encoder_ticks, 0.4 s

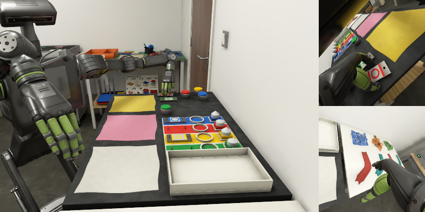R joints 95 41 -66 102 -113 96 -126, 527 -171 230, 0 0 -100, 100 0 0, 96, tips 15 -12 123, 21 106 124, 4 106 125, -13 107 122, -28 104 102. L joints -53 72 69 45 106 -113 -116, 138 691 22, 0 -3 -100, -47 88 -3, 62, tips 15 -9 125, 24 -86 125, 6 -86 125, -10 -40 66, -21 -39 59. Torso joints 346. Base. Camera 978 -369 494, -60 70 -38, 77 64 -2
3129,2517,1301,3206,767,3145,617,96,15,-12,123,21,106,124,4,106,125,-13,107,122,-28,104,102,1442,2866,2834,2557,3252,767,728,62,15,-9,125,24,-86,125,6,-86,125,-10,-40,66,-21,-39,59,346,0,0,2048

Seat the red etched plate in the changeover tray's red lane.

3129,2517,1301,3206,767,3145,617,96,15,-12,123,21,106,124,4,106,125,-13,107,122,-28,104,102,1448,2865,2819,2552,3255,774,720,62,15,-8,125,24,-86,125,6,-86,126,-10,-40,66,-21,-40,59,346,0,0,2048
